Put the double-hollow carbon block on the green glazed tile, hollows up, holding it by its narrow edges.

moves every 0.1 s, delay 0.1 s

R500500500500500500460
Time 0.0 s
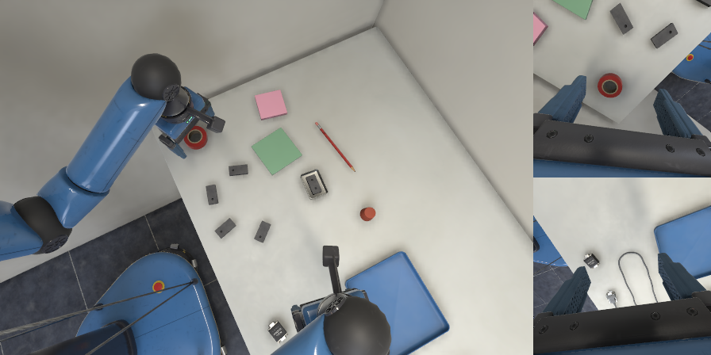C574 R527660234501600502596498528094e467622183 L459669323505600501441504420094e404636267

R501499504501499500460 L502496502501500499500
R502497512504498501460 L505489505503500497500
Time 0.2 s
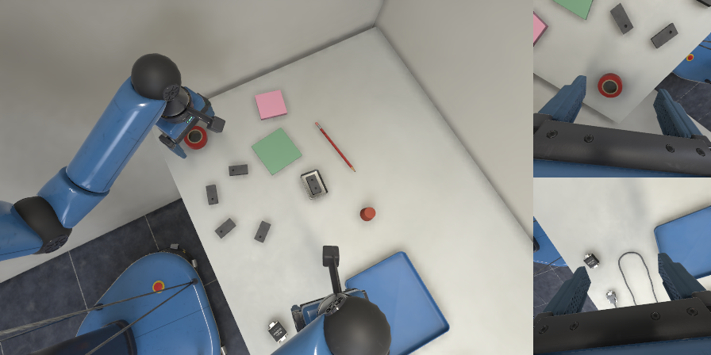C574 R527660234501600502596498529094e467622183 L459669323505600501441504420094e404636268

R503493523507497502500 L509480509505500495500
R505490534511496503463 L512470513508500492500
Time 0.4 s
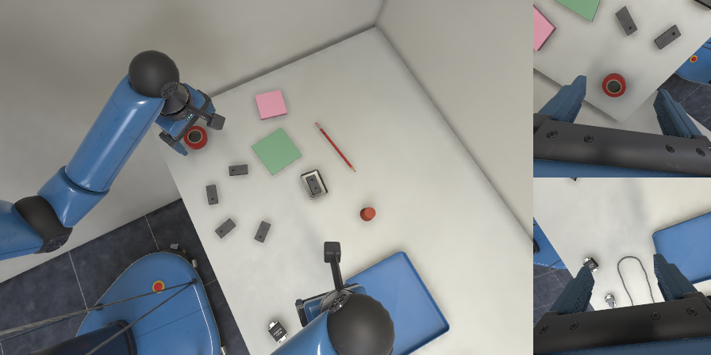C574 R527659238500600506595498530076e468622184 L461666324508600504441508420094e404635268

R505486541514496505500 L515462515510500490500
R504482545515495505500 L516457516511500489500
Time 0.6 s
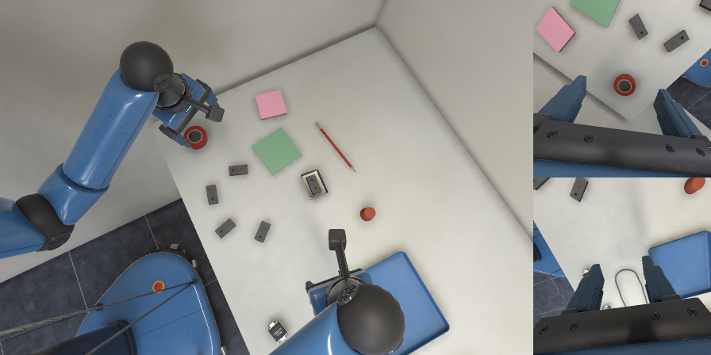C574 R528656246497599515594498533047e471619186 L464659327515598511442517421094e405635269

R504478547516496505500 L515454515511500489500
R503476546517497506500 L512452513511500489500
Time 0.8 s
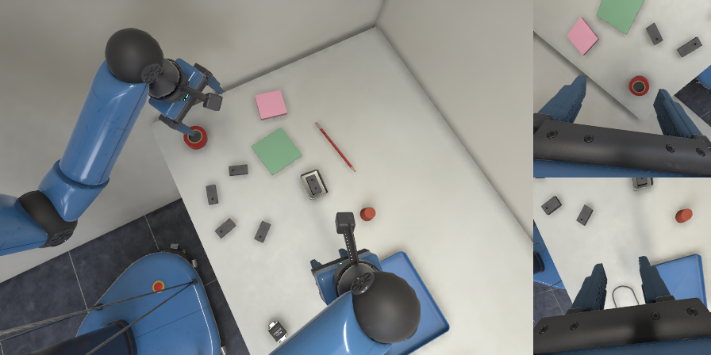C574 R529652256492596526593498536046e474615190 L467649331523595519444529423094e406634270

R502472544517497506500 L511452511512500489500
R502469543517498506500 L509452509512500489500
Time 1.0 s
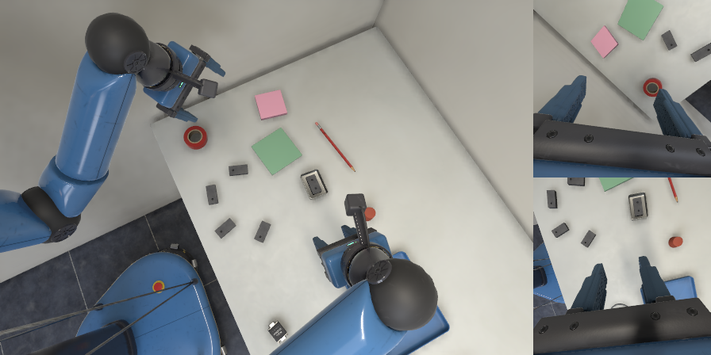C574 R530647266487592537592498538046e478610193 L470638334531591527447540426094e408634272

R501467542517499506500 L508451507512500488500
R501465540517499506500 L506451506511500488500
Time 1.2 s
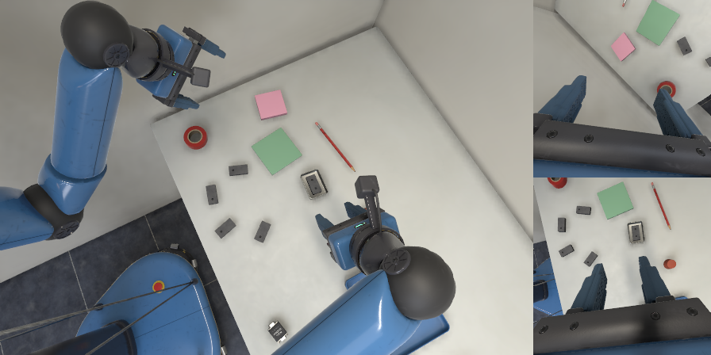C574 R530640276482586548592498539046e481605196 L472627336538585535450551430094e409633273

R501462538517500507500 L503451504511500489500
R502459537516501508500 L502450502512500489500
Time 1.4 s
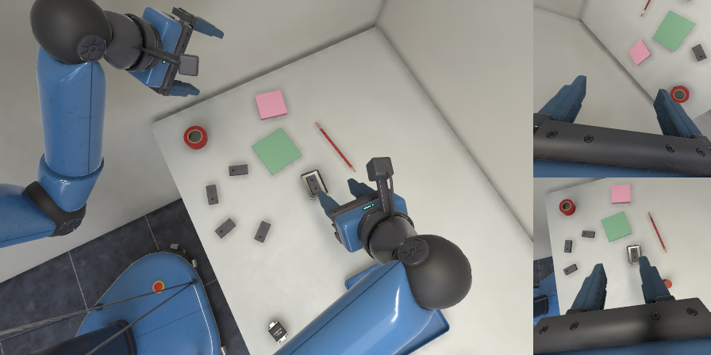C574 R530632285478578558592497539046e483600198 L473616337546578542455561435094e410632274

R502459534515501507500 L500452500511500489500
R502460529515502507500 L499456498510500490500
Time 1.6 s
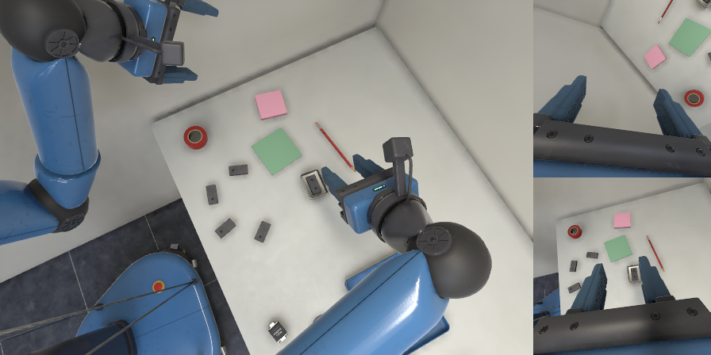C574 R531623293473570566592498539046e486595201 L473606337552570549461570441094e412631276

R501466522512502506500 L498465498508500492500
R501475515508501504500 L498475498506500494500
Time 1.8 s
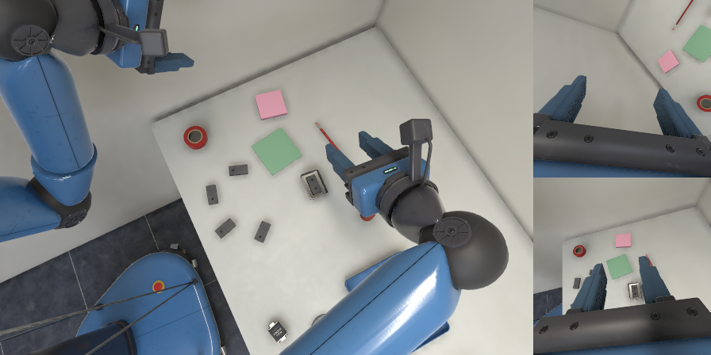C574 R531615299471561574593499537046e488590203 L473596337557562554466577446094e413630277

R501486509505501502500 L498486499504500496500
L499495499
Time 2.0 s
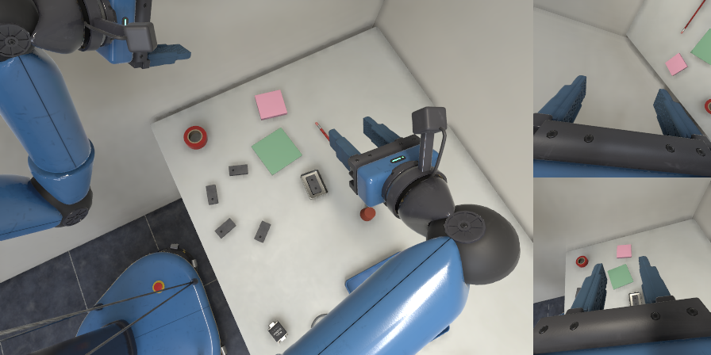C574 R531611301470557577593500537046e489586204 L472592336559558556469580449094e414630278

R500499500 L500499500
hold
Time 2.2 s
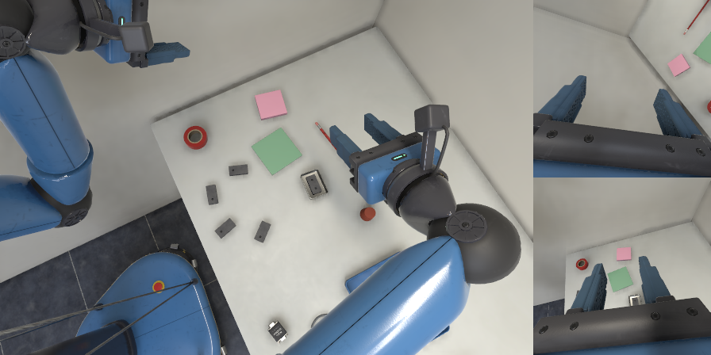C574 R531610302470556577593500536046e489586204 L472591336559557557470581450094e413630278

hold
R500501500 L500501500
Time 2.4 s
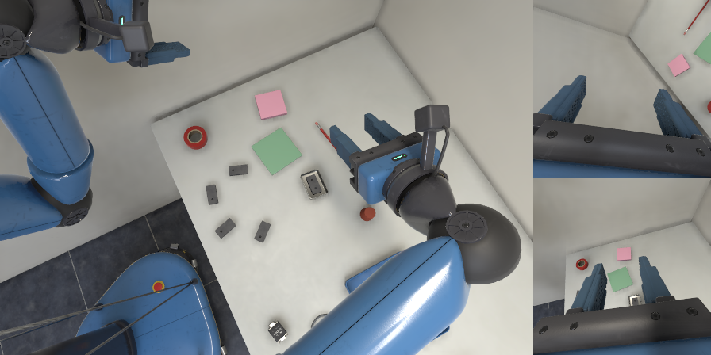C574 R531610302470556577593500536046e489586204 L472591336559557557470581450094e414630278

R500503500e501503500 L500504499e501504500
R500507500e501507500 L500508499e501508500
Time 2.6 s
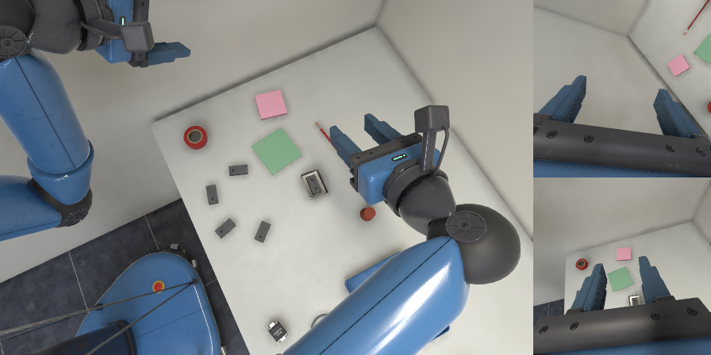C574 R531611302470556577593500536046e489586204 L472592336559557557470581450094e414630278

R500511499e500512500 L500511500e501511501
R500514500e500515500 L500514500e501514501
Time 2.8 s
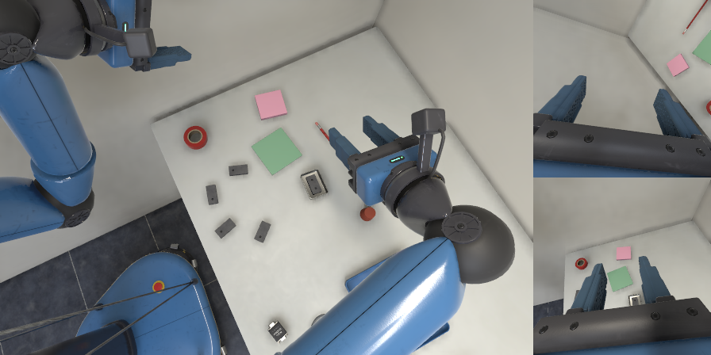C574 R531613302470556577593500536046e489588204 L472594336559557557470581450094e414632278

R500518500e500518500 L500518500e501518501
R500521500e500520500 L500521500e500521500
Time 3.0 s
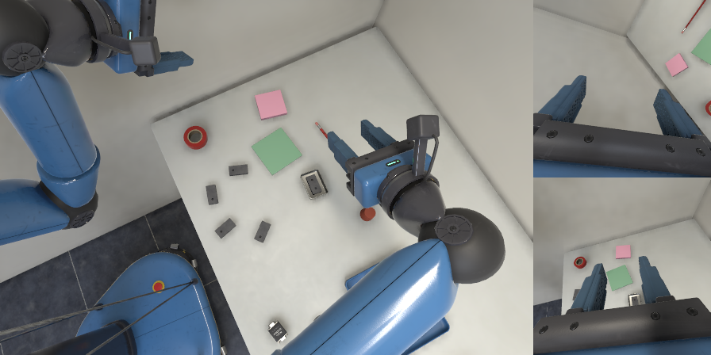C574 R531616302470556577593500536046e489591204 L472598336559557557470581450094e414635278

R500524500e500521500 L500524500e498522498
R499526500e500521500 L499525500e497523496
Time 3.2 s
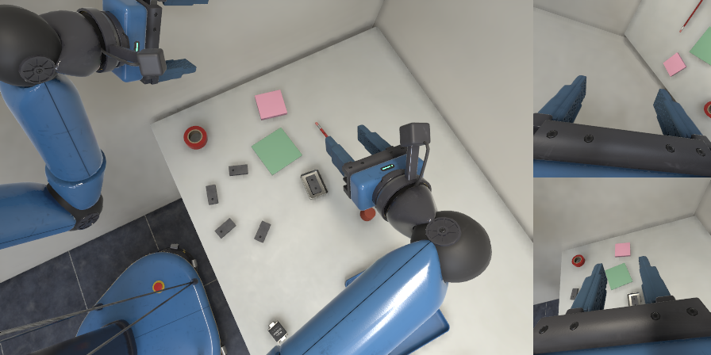C574 R531621302470556577593500536046e489596204 L473603336559557557470581450094e413639278

R499522499e500521500 L499522500e498521498
R499519499e500520500 L500520500e500520500
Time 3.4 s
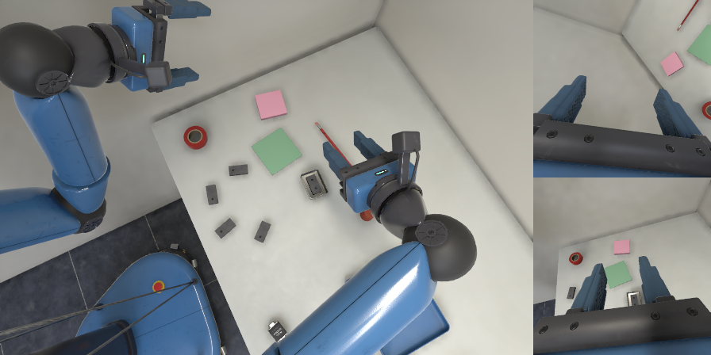C574 R531627302470556577593500536046e489600204 L472608336559557557470581450094e413645277

R500519500e500519500 L500519499e501520500
R500520500e500519500 L500520499e501520500
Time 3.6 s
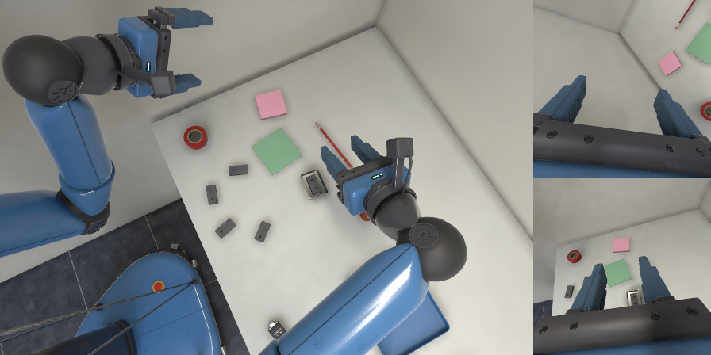C574 R531631302470556577593500536046e489605204 L473613336559557557470581450094e412649277

R500520500e500520500 L500520500e500520500
R500519500e500520500 L500519500e501520500
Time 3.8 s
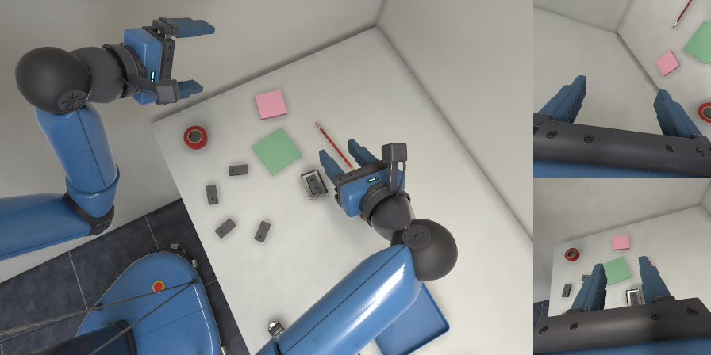C574 R531636302470556577593500536046e489609204 L473617336559557557470581450094e413653277

R499520500e500520500 L499520500e500520500
R499520499e500520500 L499520500e500520500
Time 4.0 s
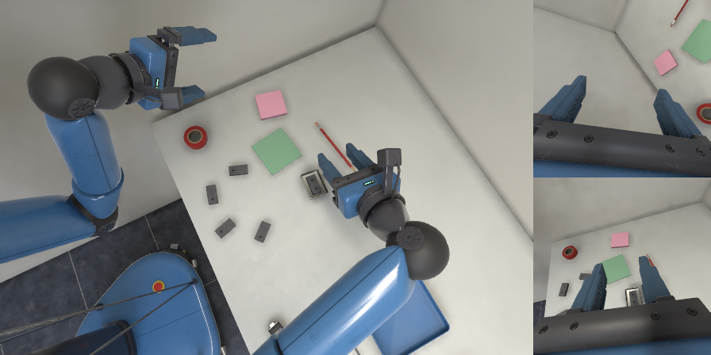C574 R531640302470556577593500536046e489614204 L473621336559557557470581450094e413658277

R500519499e500520500 L500519500e501520501
R500520500e501520500 L500520500e501520500
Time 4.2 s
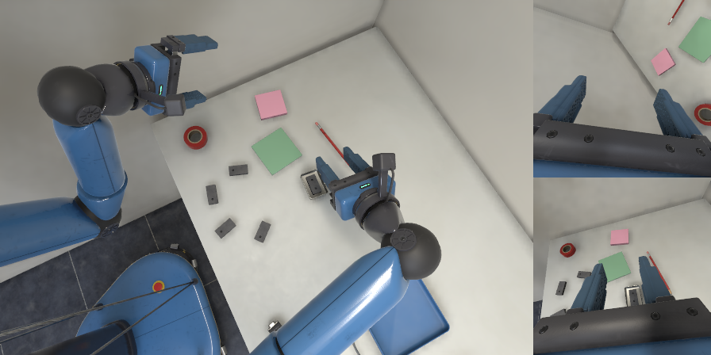C574 R531645302470556577593500536046e489618204 L472626336559557557470581450094e412662277

R500520500e500520500 L500520500e501520500
R500519500e500520500 L500519500e501520500
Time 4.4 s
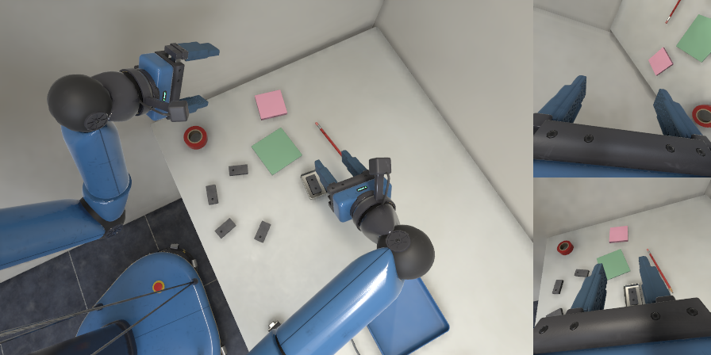C574 R531650302470556577593500536046e489623204 L472631336559557557470581450094e412667277

R500520500e500520500 L500520499e500520500
R500520500e500520500 L499520499e500521500
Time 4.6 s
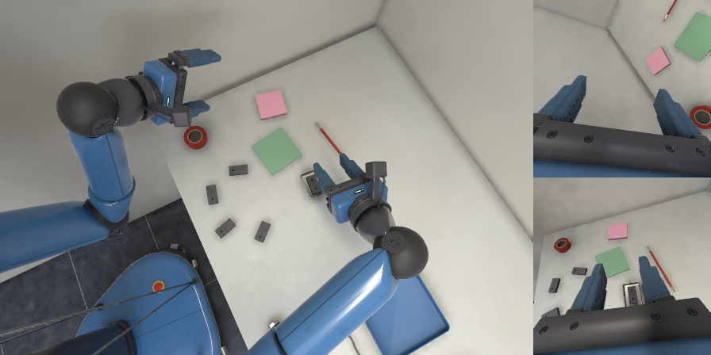C574 R531654302470556577593500536046e489627204 L473635336559557557470581450094e413671277

R499521499e500521500 L499521500e500521500
R499520499e500520500 L500520500e500520500
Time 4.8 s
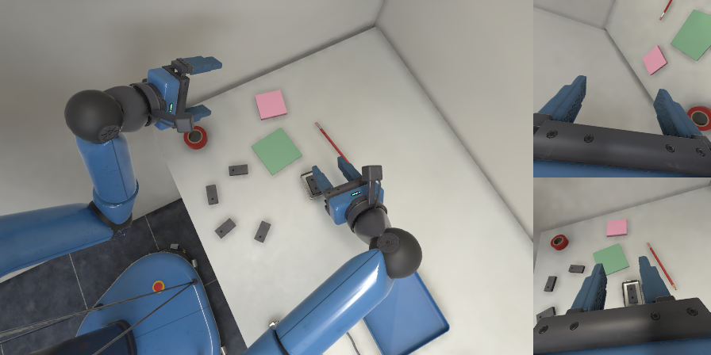C574 R531658302470556577593500536046e489632204 L472640336559557557470581450094e412676277

R500519500e500519500 L500519500e501519500
R500518500e501518500 L500518500e502519501
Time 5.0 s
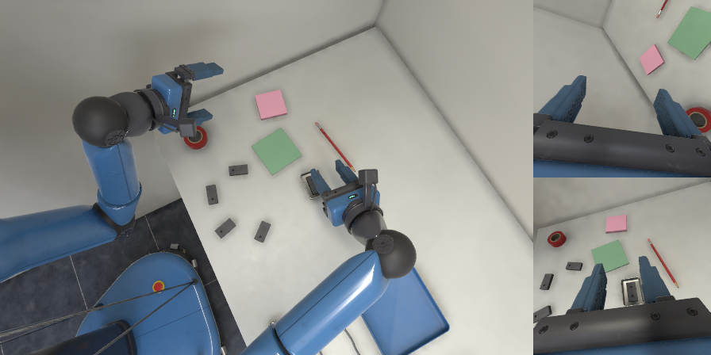C574 R531663302470556577593500536046e489636204 L472644336559557557470581450094e412680277

R500519500e500519500 L500519500e501520500
R500520500e500520500 L500520500e500520500
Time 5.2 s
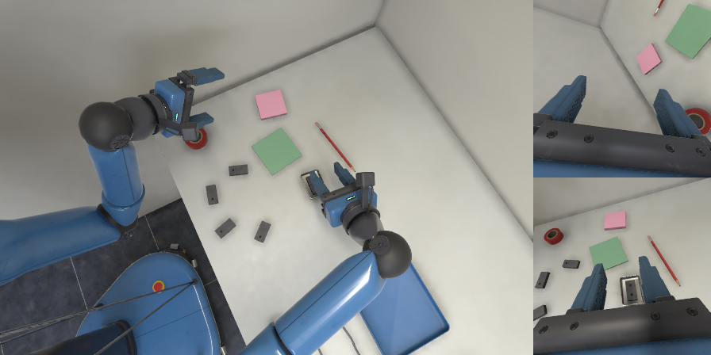C574 R531667302470556577593500536046e489641204 L473648336559557557470581450094e412685277

R500520500e500520500 L499520500e500520500
R499520500e500520500 L499520499e500520500
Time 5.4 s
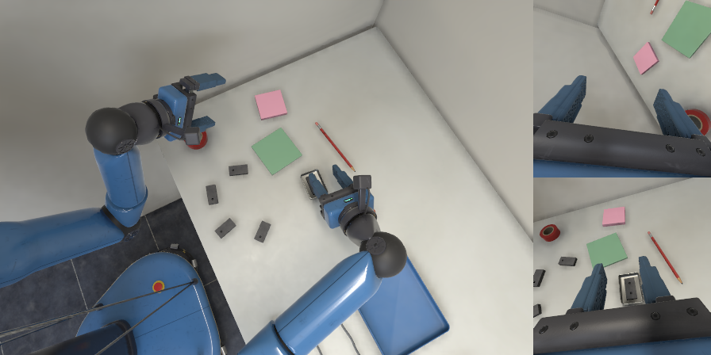C574 R531672302470556577593500536046e489645204 L473653336559557557470581450094e412689277

R499519500e500520500 L500519499e501520500
R500519499e500520500 L500519500e501520500
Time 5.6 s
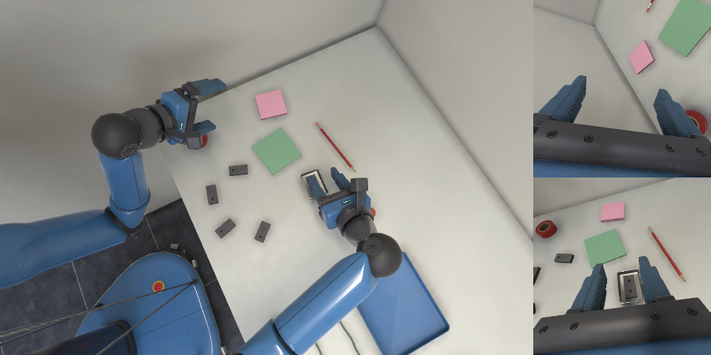C574 R531676302470556577593500536046e489649204 L472657336559557557470581450094e412694277

R500519499e501520500 L500520500e501520501
R500520500e500520500 L500520500e501520501
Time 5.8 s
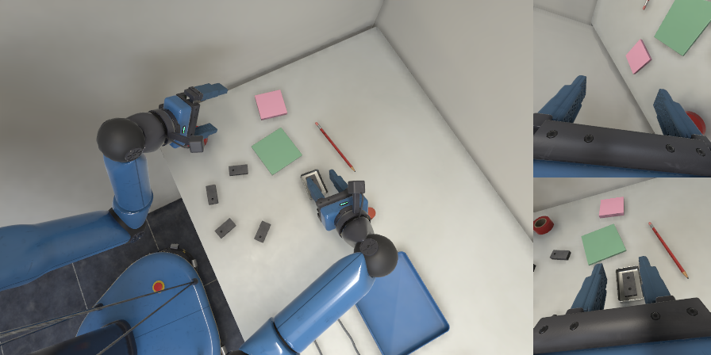C574 R531681302470556577593500536046e489654204 L472662336559557557470581450094e412698277

R500520500e500520500 L500520500e501520500
R500520500e500520500 L500520500e500520500
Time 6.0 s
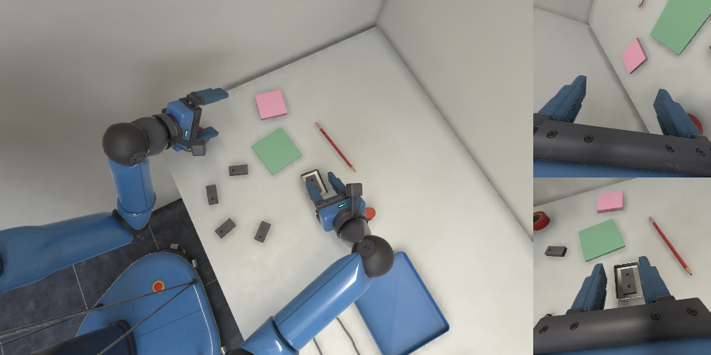C574 R531685302470556577593500536046e489658204 L473666336559557557470581450094e413703277

R500518500e500519500 L499518500e501519501
R500515500e501519500 L499515500e504517503
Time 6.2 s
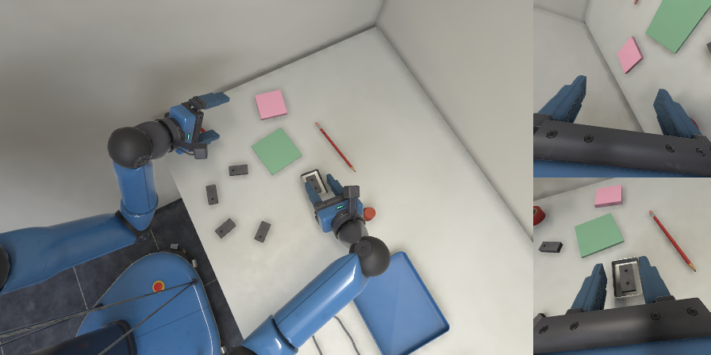C574 R531690302470556577593500536046e489663204 L473671336559557557470581450094e413707277

R499511500e501516500 L500511500e504514504
R499507500e500510500 L500508499e503509502
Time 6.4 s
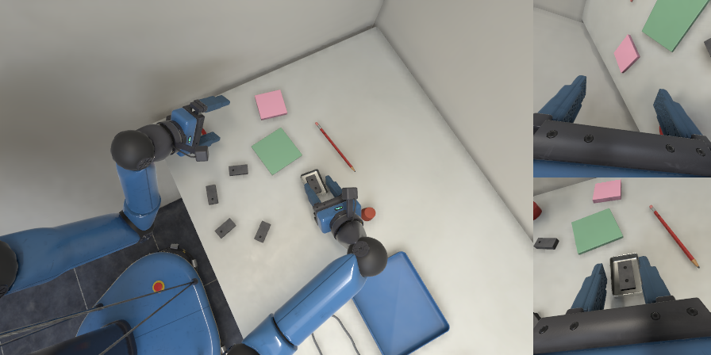C574 R531693302470556577593500536046e489667204 L472674336559557557470581450094e413711278

R500503500
hold
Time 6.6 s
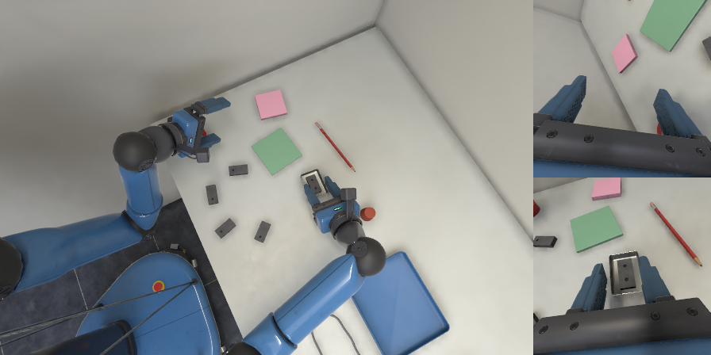C574 R531694302470556577593500536046e489670204 L472675336559557557470581450094e414713278

hold
hold
